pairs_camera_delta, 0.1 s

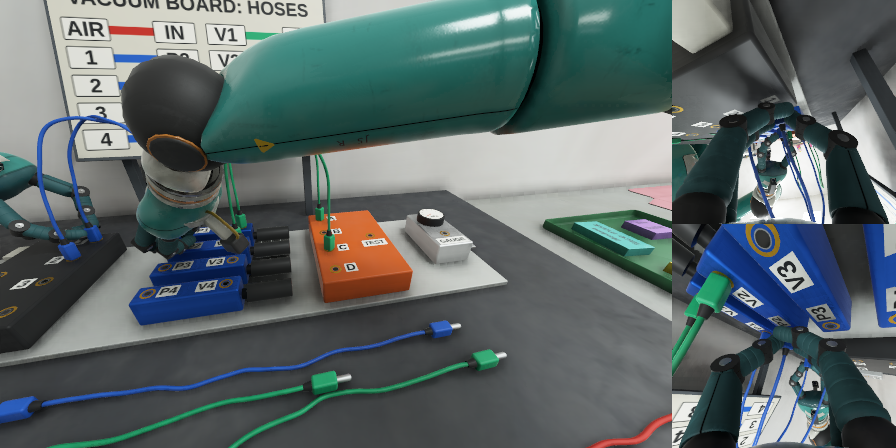R -223 17 345, -52 39 76, -43 65 -63, 0, tips 0 -9 144, 12 -3 142, -12 18 148. L -390 4 370, 71 58 40, 15 -68 72, 0, tips 0 9 144, 12 2 141, -12 -18 147. Base. Head 0 29. Camera 247, 0 -88 -48

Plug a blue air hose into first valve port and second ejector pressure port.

R: position x=+0 y=+3 z=+0 rotation rx=-0.2 ry=+0.0 rz=+0.0 grip=+8 thumb thumb_x=+0 thumb_y=-6 thumb_z=+0 index index_x=+0 index_y=+11 index_z=+1 middle middle_x=+0 middle_y=+4 middle_z=-1 | L: position x=-1 y=+2 z=+0 rotation rx=-0.3 ry=+0.0 rz=+0.1 grip=+9 thumb thumb_x=+0 thumb_y=+6 thumb_z=+1 index index_x=+0 index_y=-10 index_z=+3 middle middle_x=+0 middle_y=-4 middle_z=+0 | base forward=+0 left=+0 turn_left=+0.0
